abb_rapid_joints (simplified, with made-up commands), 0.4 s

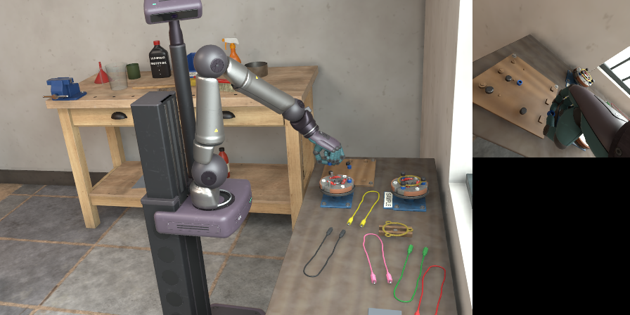R joints -16 7 28 122 -53 35 83, 406 229 60, 0 0 -100, 100 0 0, 2, tips 18 34 106, 19 58 108, 7 44 65, -10 41 57, -21 41 52. Torso joints 570. Base. Camera 662 -1427 829, -31 87 -39, 95 29 -10
MoveAbsJ [-16.2,7.2,27.8,121.5,-53.0,35.2,83.1], v10, fine, tool0;
g_MoveTo 2.0;
Set_thumb [17.8,33.9,106.0];
Set_index [18.6,57.9,108.1];
Set_middle [6.5,43.8,64.5];
Set_ring [-9.7,40.7,57.3];
Set_little [-21.5,40.6,52.4];
Set_torso [570.5];
Set_base [0.0,0.0,0.0];

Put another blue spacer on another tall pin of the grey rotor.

MoveAbsJ [-5.2,-2.4,19.4,125.2,-13.6,21.0,20.2], v200, fine, tool0;
g_MoveTo 0.4;
Set_thumb [18.1,39.3,103.5];
Set_index [19.6,52.0,105.3];
Set_middle [6.5,44.8,62.5];
Set_ring [-9.7,40.9,56.6];
Set_little [-21.2,40.8,52.2];
